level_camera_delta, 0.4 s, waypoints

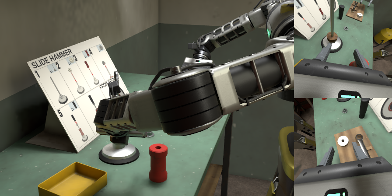R 161 461 1378, -34 65 -68, -90 -1 44, 58. L -49 427 919, 13 56 82, 99 0 -16, 70. Base. Camera 546, 0 34 94, 100 1 0

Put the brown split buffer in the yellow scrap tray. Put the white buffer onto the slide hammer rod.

R500499500500500500500 L452507539488499502500 B500500500
